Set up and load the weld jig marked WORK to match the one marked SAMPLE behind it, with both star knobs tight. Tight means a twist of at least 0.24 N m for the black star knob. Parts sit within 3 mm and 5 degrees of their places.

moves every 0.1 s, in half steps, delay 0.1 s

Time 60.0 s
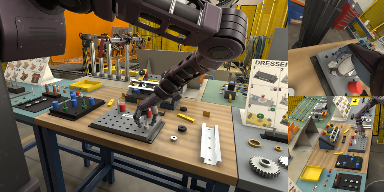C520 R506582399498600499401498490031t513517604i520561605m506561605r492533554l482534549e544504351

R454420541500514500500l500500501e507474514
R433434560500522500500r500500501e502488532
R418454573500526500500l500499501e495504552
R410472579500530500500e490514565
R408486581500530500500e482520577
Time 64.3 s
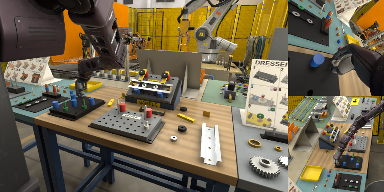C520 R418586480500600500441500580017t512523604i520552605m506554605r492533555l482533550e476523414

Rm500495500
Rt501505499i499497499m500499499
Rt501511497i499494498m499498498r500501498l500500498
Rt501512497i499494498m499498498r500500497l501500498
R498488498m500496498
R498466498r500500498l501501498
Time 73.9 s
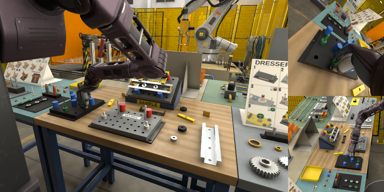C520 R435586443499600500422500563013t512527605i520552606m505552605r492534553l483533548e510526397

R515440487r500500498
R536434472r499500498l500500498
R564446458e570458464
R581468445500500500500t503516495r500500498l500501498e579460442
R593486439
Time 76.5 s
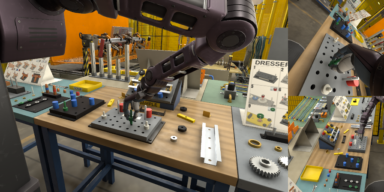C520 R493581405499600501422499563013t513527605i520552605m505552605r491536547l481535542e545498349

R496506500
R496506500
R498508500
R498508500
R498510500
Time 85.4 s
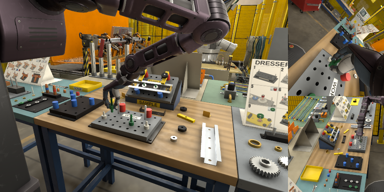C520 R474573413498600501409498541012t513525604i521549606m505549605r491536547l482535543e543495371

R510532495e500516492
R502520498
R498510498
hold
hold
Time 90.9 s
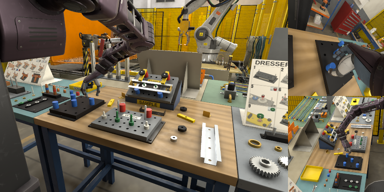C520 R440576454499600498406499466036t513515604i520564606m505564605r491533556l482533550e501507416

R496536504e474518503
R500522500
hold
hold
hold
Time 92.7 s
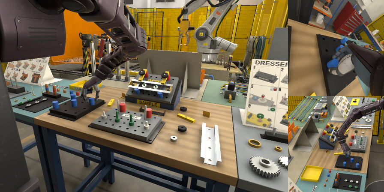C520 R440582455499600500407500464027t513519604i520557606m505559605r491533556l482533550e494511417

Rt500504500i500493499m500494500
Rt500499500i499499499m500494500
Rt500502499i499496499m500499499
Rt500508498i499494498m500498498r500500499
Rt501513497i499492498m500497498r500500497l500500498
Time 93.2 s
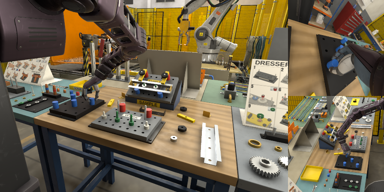C520 R440582455499600500407499464021t513520605i520553606m505553606r491533556l482533550e494511417

R500488498m500496498
R500466498l501500498
R506438494m500495498r500500498l501500498
R517414485t501512497r500500498
R538408470t502513497i498492498r500500498l500500498e573436488
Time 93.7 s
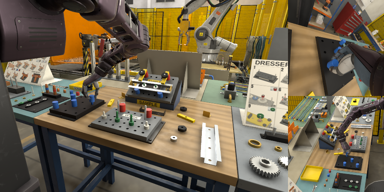C520 R440577455500600500407500464018t512522604i521552606m506554605r492533553l483533547e497508417

R561420453t502515496i498491497m499494498r500500498l500500498e589440471
R581440437498500500500r500500498e598450452
R590458431t502515496r500500498l500501498e597464439
R596474427r500501498e592478427
R596486427e586482419
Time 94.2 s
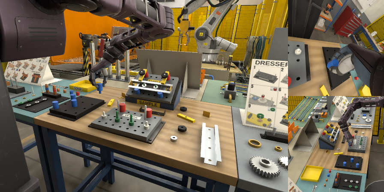C520 R456560444500600501407500464018t512522604i520551606m505553605r492533550l482533544e518495408

R596494427498500502500e577488414
R598496426e571488408
R596500427e561492406
R596506427r500501499l500501499e553492405
R596518427e543498407
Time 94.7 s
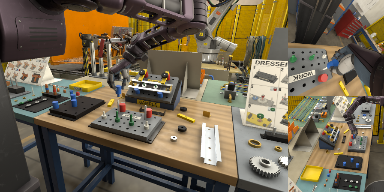C520 R480558427498600501407499464018t512522604i520551606m505553605r492534548l482534544e537491387

R592532431498500500500e533502414
R579548440
R558562455
R536566472r499501499
R517556485
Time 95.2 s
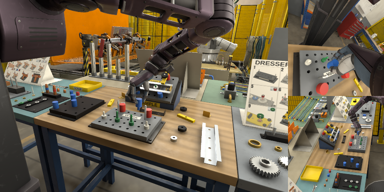C520 R500567411498600500407498464018t512522604i520551606m505553605r492535547l482535543e544493369

R506538494
R500522498
R498510500
hold
hold
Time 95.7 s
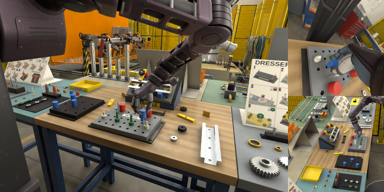C520 R503576409498600499407498464018t512522604i520551606m505553605r491536547l482535543e543497368

hold
R498500500
R498504498
R498506498
R498506498
R498506500
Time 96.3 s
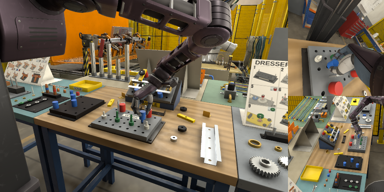C520 R503577409498600500407498464018t512522604i520551606m505553605r491536547l482535543e543498368

R498506500
R498506500
R498506498
R498508498
R498508498
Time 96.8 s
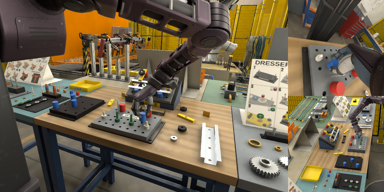C520 R503579409498600500407498464018t512522604i520551606m505553605r491536547l482535543e543499369

R498508500
R498508500
R498508500
R498508500
R498506500
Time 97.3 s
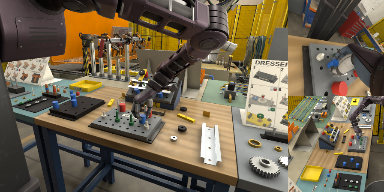C520 R503582409498600500407498464018t512522604i520551606m505553605r491536547l482535543e542500369

hold
hold
Rt502512497i499493498m500496499
Rt501504499i500498499m500499499
Rt500499500i500501500m500501500
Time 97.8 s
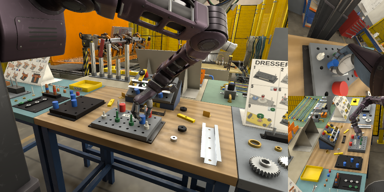C520 R503582409498600500407498464018t512522604i521551606m505554605r491536547l482535543e542501370

Rt500497500i500503500m500503500
Rt500495500i500505500m500505500
Rt500492500i500512499m500508500r500500503l500499503
Rt500496500i499509500r500499503
Ri499505500m500503500r500498506l500498505
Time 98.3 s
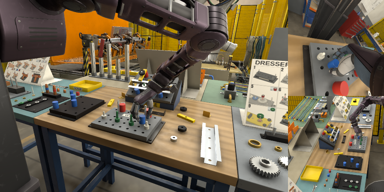C520 R503582409498600500407498464033t512516604i521561605m505561605r491535548l482534544e542501370

Rt501501500r500500503l500500503
Ri500499500m501500500r500500503l500500503
R496496500l501500501
R496478500r500500502l501500501
R496456500l501500501e510472491
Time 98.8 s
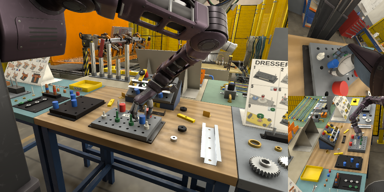C520 R503582409498600499407498464034t513516604i520563606m505562605r491534553l482533548e542501370

R488428503e513458487
R478408507r500500501e512456491
R457400520l500499501e506458506
R436408530r500499501e498466528
R412432541e487476555
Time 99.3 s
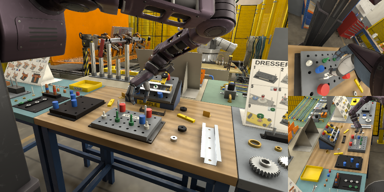C520 R498563412499600500407499464034t513516604i520562606m506562605r491534555l482533550e544492368

R399456548
R389482552
R389500552
R387514552502500500500e443520593
R389522552e435518592
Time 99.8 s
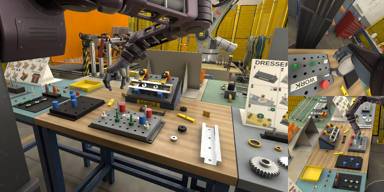C520 R473556423499600499407498464034t513516604i520562606m506562605r491534555l482532550e537491386

R391530550e425524588
R391534550500500500500e420526581
R391536550
R391536550
R391536550502500500500
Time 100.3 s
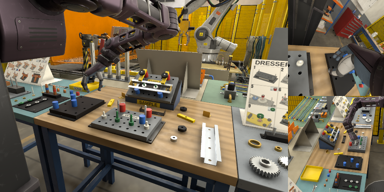C520 R447563436499600499407499464034t513516604i520562606m506562605r491534555l482532550e519496408

R391536552e395530552
R397542550
R406550545504500500500
R434560532e418564503
R463562516e443570487
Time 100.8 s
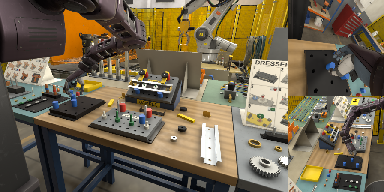C520 R423573448499600499407499463034t513516604i520562606m506562605r491534555l482532550e493505419

R488552505e469558482
R498534500e485534487
R500516500e494516494
R500508498e500508496
hold
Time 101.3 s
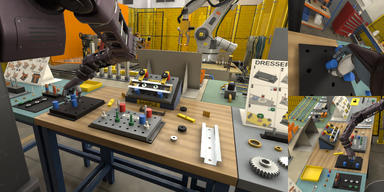C520 R420582449499600500407499464034t513516604i520562606m506562605r491534555l482532550e485516417

hold
hold
R502498498
R504498498e504506496
Re504506496
hold
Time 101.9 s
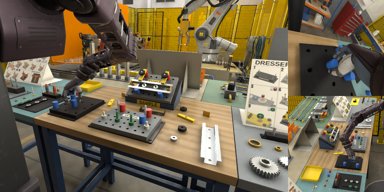C520 R420582449499600500407500464034t513516604i520562606m506562605r491534555l482532550e486517416

hold
hold
Rt500505500i500494500m500495500
hold
Ri500494500m500495500
Rt500504500i500494500m500495500
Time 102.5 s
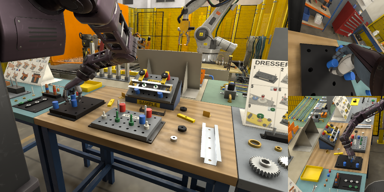C520 R421582449499600500407499464025t513520604i520557606m506558605r491534555l482532550e486518416

Ri500494500m500495500
Rt500501500m500495500
Rt500501500i499497499m500499500
Rt500508498i499496498m499498498r500500499l501501499
Rt501514497i499494498m499496498r500500497l501500498
Rt501517496i499492498m500494498l501500498
R500496498t502515496m500494498l501500498
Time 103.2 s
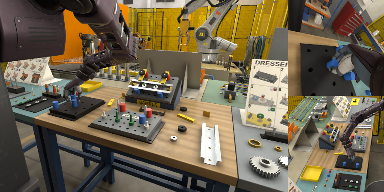C520 R421582449499600500407499464019t513522604i520553605m505554605r491534554l482533549e486518416

R500478498i498490497m500493497r500500498l501500498e508496502
R502456496t502515496r500500498e520486503
R517432489r500500498l500500498
R539420480
R568432466m500494498r500500498l500500498
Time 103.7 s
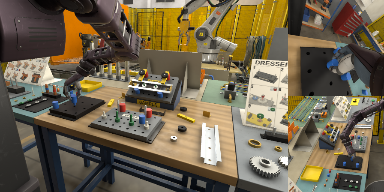C520 R422575448499600500407500464018t513523604i520553606m505553605r492534551l483533546e490515416

R590452453498500500500
R601476446
R607490444r500501498l500501499e599486440
R607498444e592488433
R607502444498500502500e586488427
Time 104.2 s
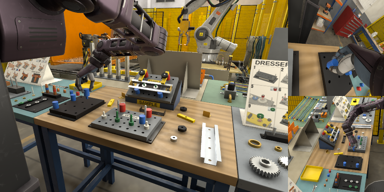C520 R443565438499600501407499464018t513523604i520553606m505553605r492534549l482533544e513510407

R605508444
R603514446
R588528453
R568540464
R541544478
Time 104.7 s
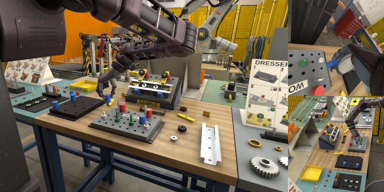C520 R468568425498600500407498464018t513523604i520553606m505553605r492534548l482534544e531508388

R521538489498500500500
R506528496
R500516500
R498506500
hold
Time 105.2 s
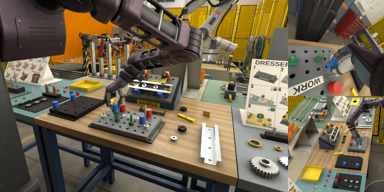C520 R474576422498600499407497464018t513523604i520553606m505553605r492534548l482534544e532511384

hold
R496500498500500498500
hold
R494502500500500496500
R494504500
R496506500
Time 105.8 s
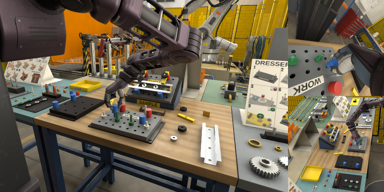C520 R474577422499600499407499464018t513523604i520553606m505553605r492534548l482534544e532511384

R498506500
R498506500
R498508498
R498508498
R498508498
